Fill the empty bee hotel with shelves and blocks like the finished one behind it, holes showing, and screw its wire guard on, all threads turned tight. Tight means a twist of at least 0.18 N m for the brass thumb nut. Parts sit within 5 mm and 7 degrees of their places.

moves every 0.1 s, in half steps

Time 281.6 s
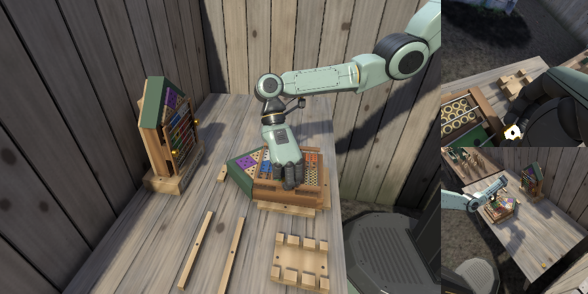C537 R534631382501600501508501400019t519537648i531574649m508575649r487550568e609561415

R502498497499572502500t502512497r500502499
R501498498499578502500
R502496497499578502500
R501496496500576503500
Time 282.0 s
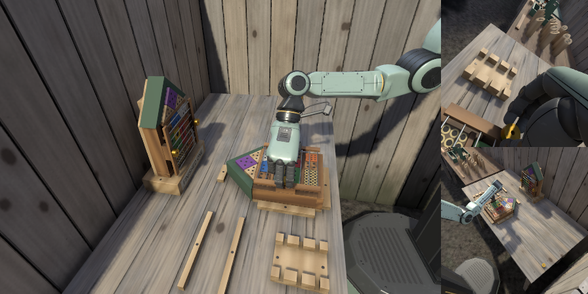C537 R534631382500600501454501411018t519537648i531575649m508575649r486552567e627573416

R500496497499574502500
R500496497499570502500
R500496497500566503500
R500496497500564503500
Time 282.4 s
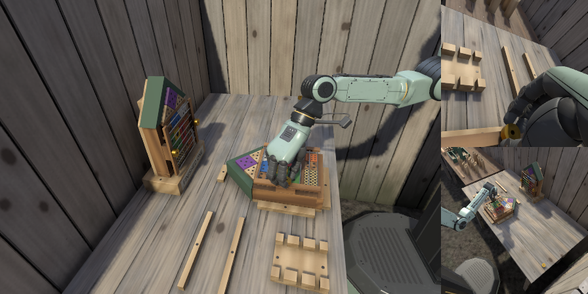C537 R534631382501600501420501441018t519537648i531575649m508575649r486552567e640579414

R500496497499560502500
R500496497499560502500
R500496497500560503500t503511497i499497500
R500496497500560503500
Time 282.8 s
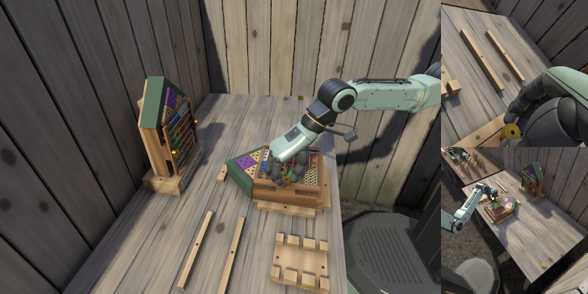C537 R534631382500600501401500487018t520538648i531575649m508575649r486552567e646580411

R498496499499560502500
R498496499500560500500
R498496499502562501500
R498496499502566501500
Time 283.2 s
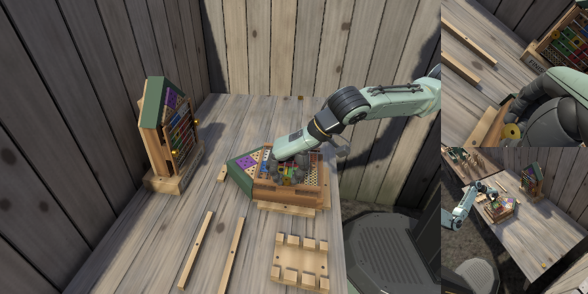C537 R534631382500600501405500532018t520537648i531575650m508575649r486552567e645580407

R498496499499568502500
R500496500499572502500
R500496500502574501500
R498496499502578501500
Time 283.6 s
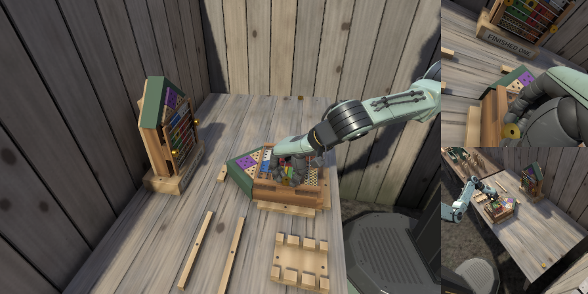C537 R534631382500600500435500576018t521538648i531575650m508575649r486552567e636576400

R498496499500582500500
R499496502500582500500
R499496502500578500500
R499496502500572500500
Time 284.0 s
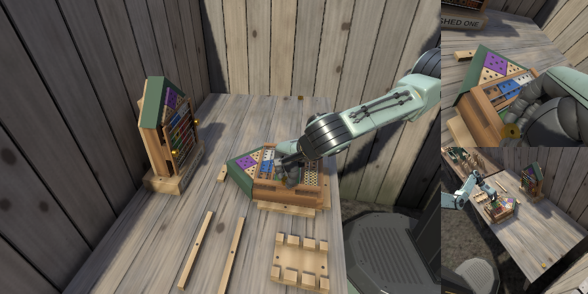C537 R534631381500600500489500599018t521538648i531575650m508575649r486552567e620565391

R500496503500564500500
R500496503500554500500
R500496503500550500500t502510497
R502496501500542500500t501504499i500498499m500498499
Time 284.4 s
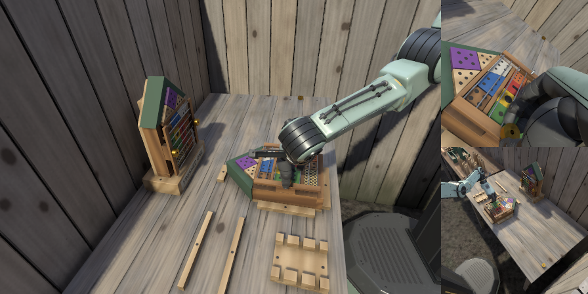C537 R534631381499600501525500597018t521538648i531575650m508575649r486552567e606552386

R502496501498530499500t499500500i500501500m500501500
R500494503498506499500t499500500
R499492502500480500500t499500500i500501500m500501500
R502494501500466500500t500500499i500501500m500501500
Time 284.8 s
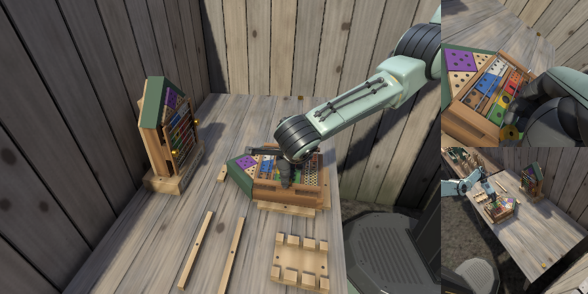C537 R534630382500600500530500595022t520535649i531576650m508577649r486552567e604549385

R503494500500462500500t500499500i500503500m500502500
R501496498500454500500t500495500i500505500m500505500r500499502
R500500500500442500500t499494500r500498506
R502502501500434500500t499496500
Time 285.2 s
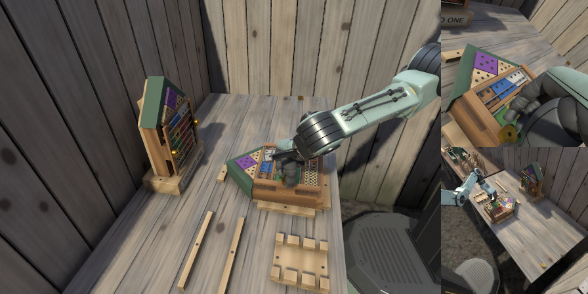C537 R534629382500600500495500600030t520531649i531581650m508581649r487551570e616562389

R502500501500426500500r500499507
R500500500500422500500i500501500m500501500r500499506
R500500500499420502500r500499505
R500502500499420502500r500499503
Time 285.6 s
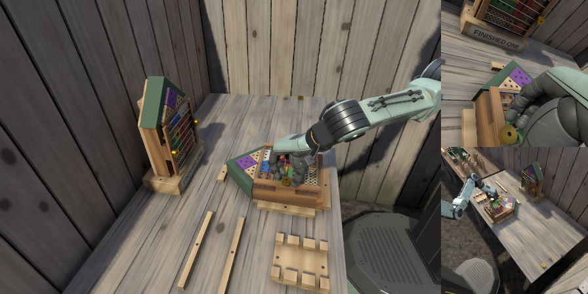C537 R534629382501600500435500576033t520530649i531582650m508582649r487549578e632573397

R500502500499424502500r500499502
R500500500499430502500
R500500500499434502500
R500502500499434502500
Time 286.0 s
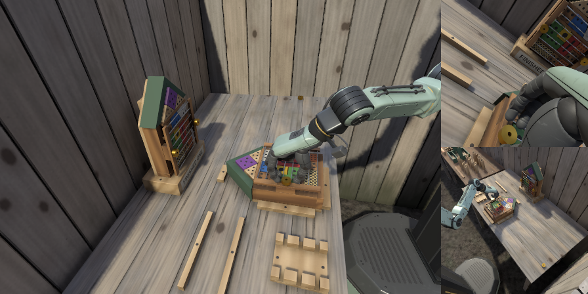C537 R534629382501600501407500538033t520530649i531582650m508582649r487548580e643579406

R500502500499436502500
R499500502497440500500
R497500500498442499500
R498502499498444499500
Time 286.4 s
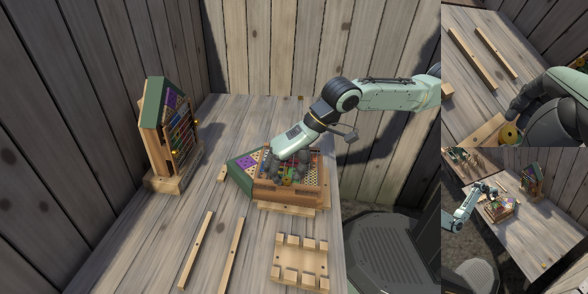C537 R534629382500600501400500491033t520530649i531582650m508582649r487548580e646580411

R498502499498444499500
R500500500498444499500
R499500502498442499500
R499500502497440500500
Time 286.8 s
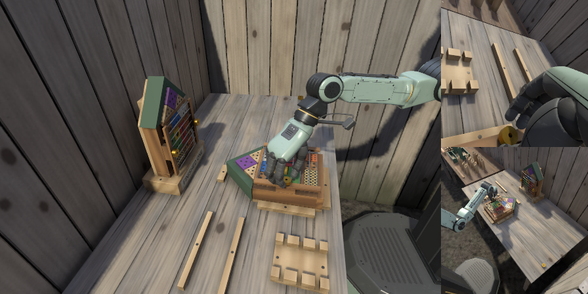C537 R534629382500600501416501445033t520530649i531582650m508582649r487548580e642579413

R500500500498438499500
R500500500500436500500
R500500500500432500500
R499500502500430497500
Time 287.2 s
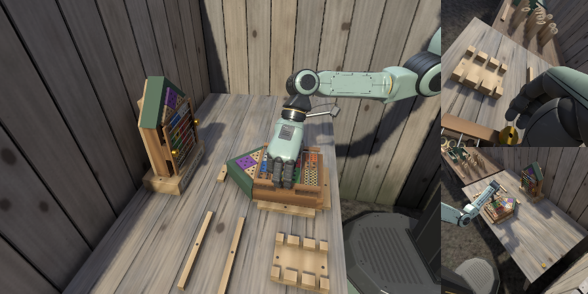C537 R534629382499600501447500415033t520530649i531582650m508582649r487548580e632575415

R499500502500426497500
R499500502500422497500
R500498500500424497500
R500498500501430498500
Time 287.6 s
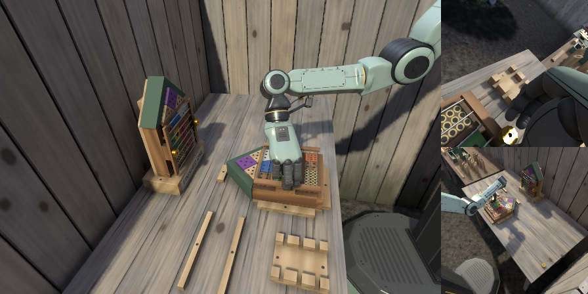C537 R534629382500600500509500400033t520530649i531582650m508582649r487548580e614565416

R501500498500436500500t500502500i500499500m500499500
R501500498501448498500t500505500i500496500m500495500
R500504500501460498500t500508500i500492500m500492500
R499506502501464498500t500504500i500491500m500494500
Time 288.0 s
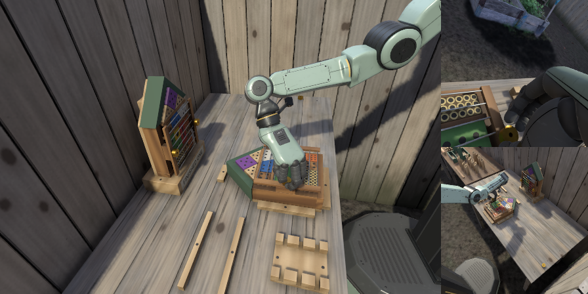C537 R534630382500600501545501411023t520535649i531577650m508577650r487548580e600553413

R500506500500466500500t500499500i500496500m500496500
R501502498500478500500t499500500m501500500
Rt500505499m500499500r500500499
R500500500t500510498i499498499m500497499r500500496
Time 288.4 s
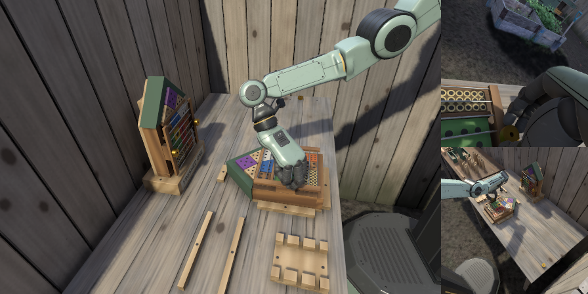C537 R534631382500600500556500417022t520533649i531574650m508575650r487548580e594545411

Rt500507498i499499499m500498499
Rt500507498i499499499m500498499r500500496
R501500498500502500500t500509498i500498500m500497499r500500497
R500500500500516500500t500508498r500500497
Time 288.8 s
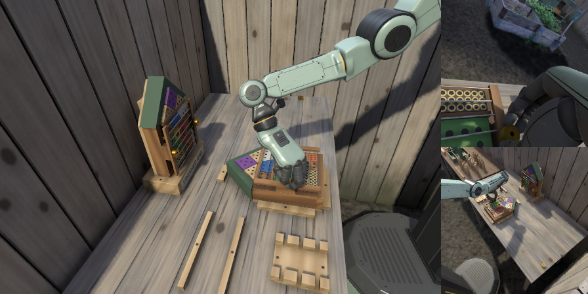C537 R534631382500600501554501416020t520535648i530574649m508575649r487548574e594545411

R500500500500534500500t500510498i500497500m500496499r500500497
R500500500498542499500t501511497i499497499m500495498r500501497
R500500500498548499500t501512497i499496499r500501497
R498502499500556500500r500501497
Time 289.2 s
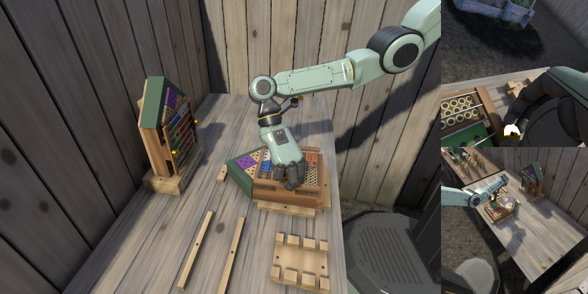C537 R534631382501600500529500404019t519536648i530573649m509575650r487549571e604556414

R500500500500562503500m499494498r500501497
R500500500500568503500t502512497i500495499m499493498r500501498
R500502500500574500500r500502499
R498502499500576500500r500502499
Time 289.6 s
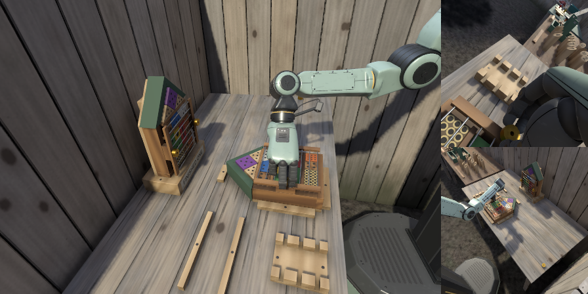C537 R534631382501600500471500404019t520536648i531573650m508575650r487551568e621570416

R500500500500576503500
R500500500500572503500
R500502500500568500500
R500500500500566500500
